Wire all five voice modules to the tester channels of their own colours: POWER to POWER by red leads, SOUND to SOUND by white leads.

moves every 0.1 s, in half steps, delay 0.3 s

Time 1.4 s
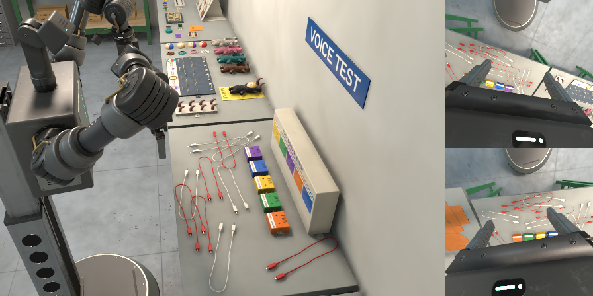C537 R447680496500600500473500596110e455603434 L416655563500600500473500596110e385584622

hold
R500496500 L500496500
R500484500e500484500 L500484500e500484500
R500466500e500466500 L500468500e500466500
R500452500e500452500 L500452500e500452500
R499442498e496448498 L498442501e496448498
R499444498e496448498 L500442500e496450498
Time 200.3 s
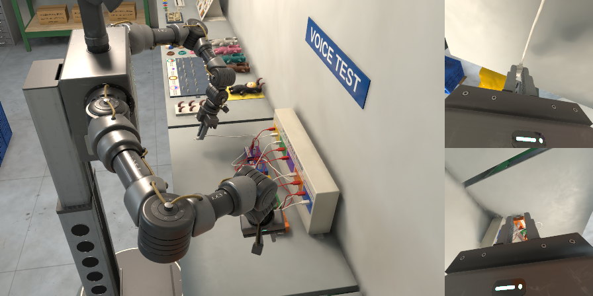C537 R526720439521594528402522500024e467641381 L473751607468594490545506411012e466656657

L589460408508398487500
L592466408504396488500
L592474408497396490500
L595480409493396490500e536508440
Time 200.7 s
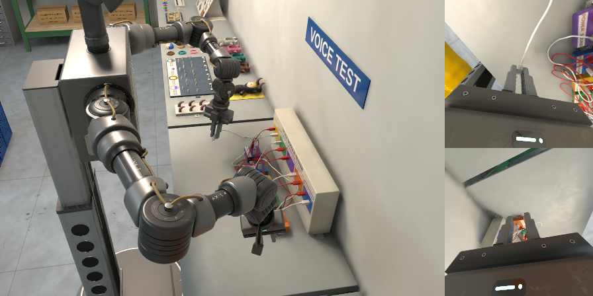C537 R526720439521594528402522500024e467641381 L490739590486598485591507459012e472651651

L595488413489398491500
L595492416484398492500
L594498419478398493500
L594500421472398495500
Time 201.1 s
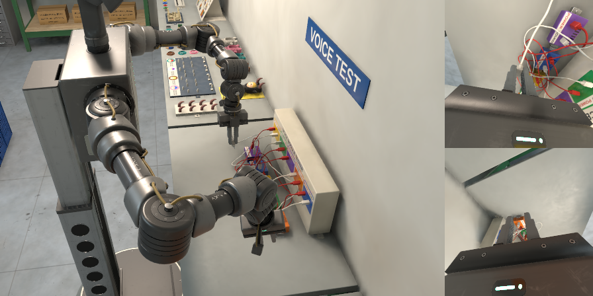C537 R526720439521594528402522501024e467641381 L509734571505598480596501528012e480652640

L596506427468400496500
L593512434463402497500
L588516445462408498500
L582520457460416499500
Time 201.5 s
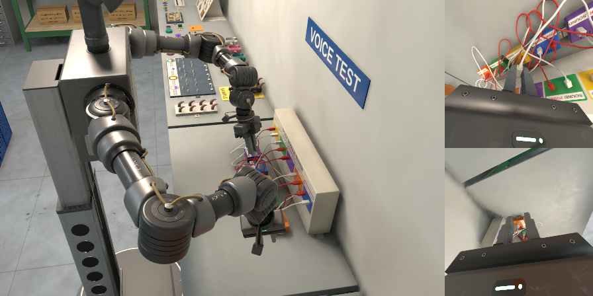C537 R526720439521594528402522501024e467641381 L527734555524594476556507583012e485658628

L569520473467434499500
L554520486476454497500
L531512495486476498500
hold
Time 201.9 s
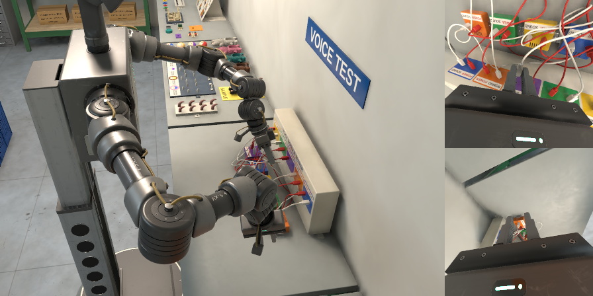C537 R526720439521594528402522501024e467641381 L544737544540587472501530595012e485668618

hold
hold
hold
L508502501
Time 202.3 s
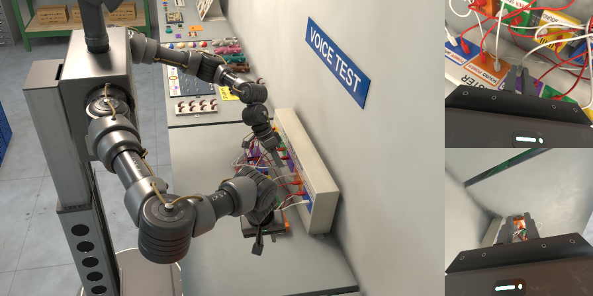C537 R526720439521594528402522500024e467641381 L550739543545584471487538591012e484673615

L515502504
L518500502
L517500503
L516500501
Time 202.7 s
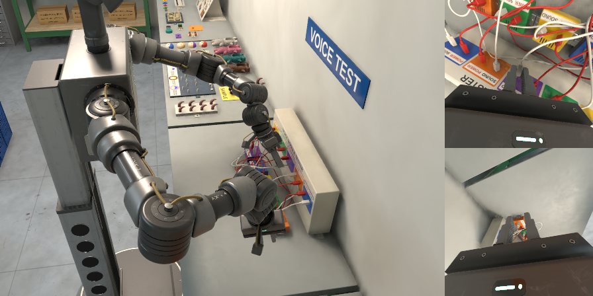C537 R526720439521594528402522501024e467641381 L551739543545584471487538591012e484673615

L514498502
L518498502
L525498504
L528500505
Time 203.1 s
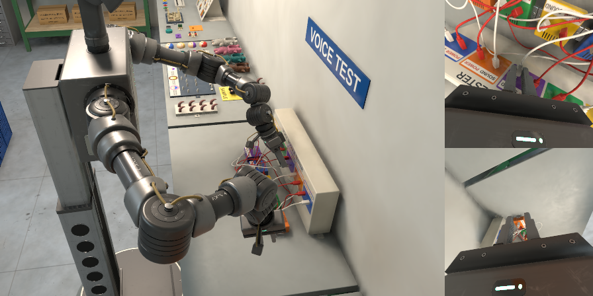C537 R526720439521594528402522501024e467641381 L554739544545584471487538591012e485673613

L531500505
L536500506
L539500507
L540500508
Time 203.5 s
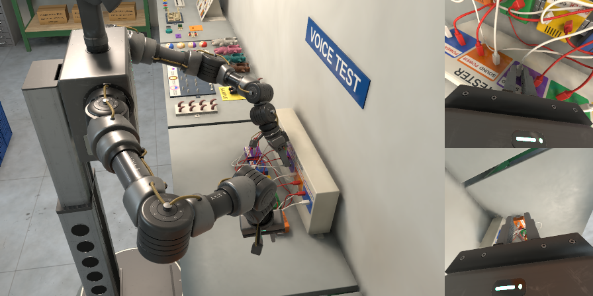C537 R526720439521594528402522500024e467641381 L557739544544585471487538592012e485672611

L537500508
L515500504e499498513
L496500501
L493500500
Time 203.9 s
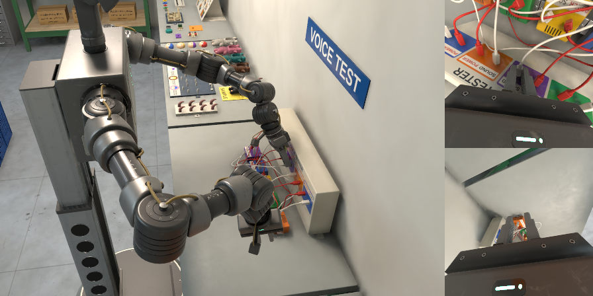C537 R524719439521594528403522500024e467641381 L557739544542586471487538592012e486671608

L493500500
L493498500
hold
hold
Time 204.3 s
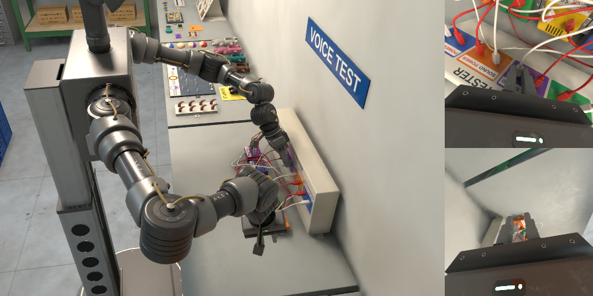C537 R527720439521594528402521501024e467641381 L557739544545584471487538591012e486671611

L493498500500500500512
hold
hold
hold
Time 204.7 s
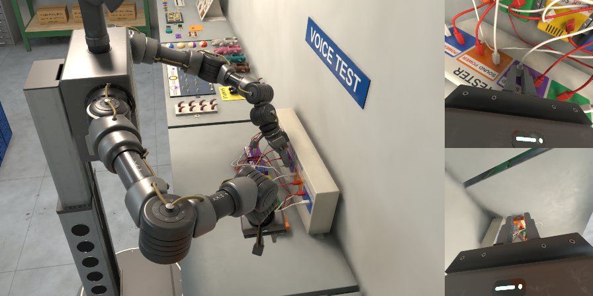C537 R526720439521594528402521501024e467641381 L557739544546584471487538591012e486671611

L490486507
L475462520501502502500
L452446544509518499500
L428452571523546494500
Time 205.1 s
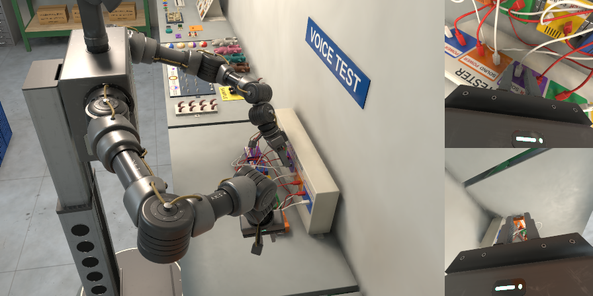C537 R526720439521594528402522500024e467641381 L556739544546584471487538591024e485671612

L413470591530566491500e473456607
L407484600530572491500
L410492601529570492500
L408496602527568493500
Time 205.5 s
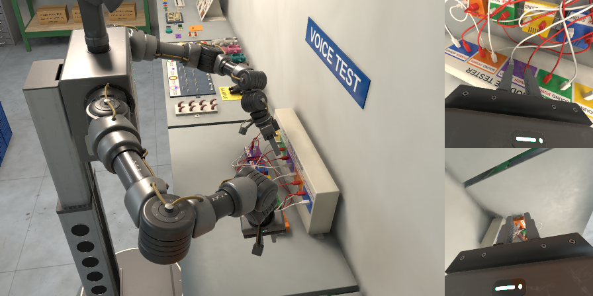C537 R526720439521594528402522501024e467641381 L546730554543586471506529595024e483667623

L410498601524566493500
L408500602521564492500
L408502602519564492500e423474592
L409502604519564492500
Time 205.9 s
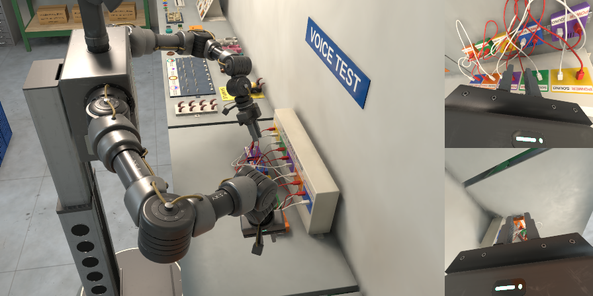C537 R526720439521594528402522500024e467641381 L528728574534589470550510586024e475660644

L409502604517564490500
L409504604516564491500
L408506602516566491500
L410506601513566491500
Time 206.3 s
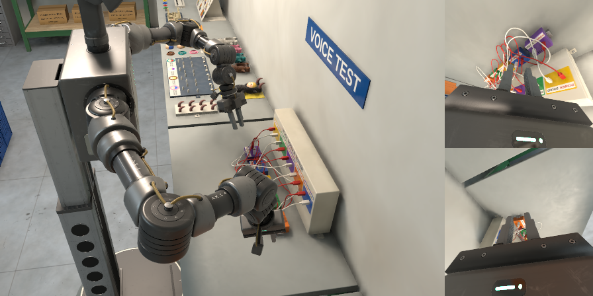C537 R526720439521594528402522500024e467641381 L511728594527591468582496558024e460656663

L411506600512568489500
L412508601512570489500
L414512597511574487500
L420516591509578489500e418474526
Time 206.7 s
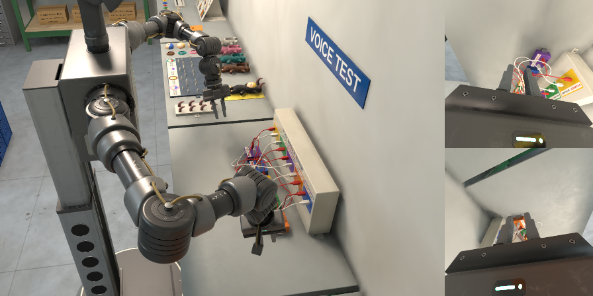C537 R526720439521594528402522500024e467641381 L493729614519593467598486516024e440652677

L432520577506574488500
L455524554505560489500
L475522530503540493500
L489512513
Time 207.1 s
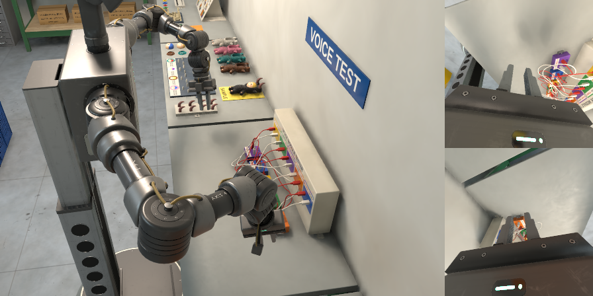C537 R526720439521594528402522500024e467641381 L476732633510594466591478465024e421648684

L497504502
hold
hold
hold
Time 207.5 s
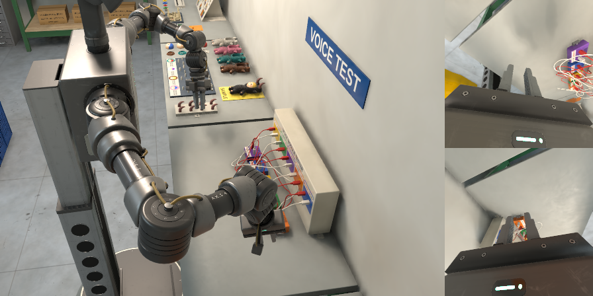C537 R526720439521594528402522500024e467641381 L471735639505594466580475445024e416647685

hold
hold
hold
hold
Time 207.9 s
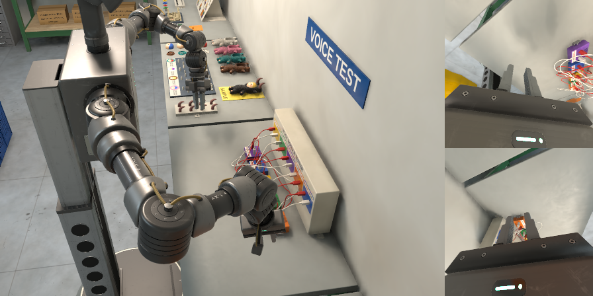C537 R526720439521594528402522501024e467641381 L471735638505594466580475445024e416647685

hold
hold
hold
hold
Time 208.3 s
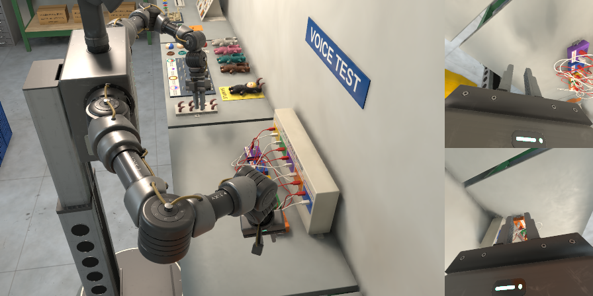C537 R526720439521594528402522500024e467641381 L471735638505594466580475445024e416647685

hold
hold
hold
hold
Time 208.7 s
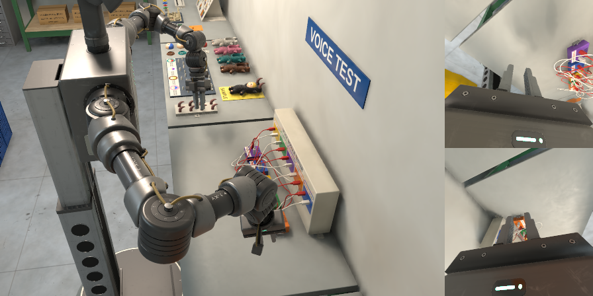C537 R526720439521594528402522500024e467641381 L471735638505594466580475445024e416647685

done
